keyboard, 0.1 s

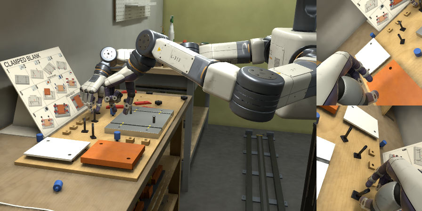R -238 433 1368, -2 100 -5, -52 -5 -85, 10, tips 15 28 125, 16 64 125, 6 43 74, -10 40 66, -21 39 60. L -103 318 1019, -1 100 0, 93 0 -36, 9, tips 15 -30 125, 15 -64 125, 6 -43 74, -10 -40 66, -21 -39 60. Base. Camera 494, 1 29 96, 100 -3 0

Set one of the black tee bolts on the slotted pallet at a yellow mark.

R> f4
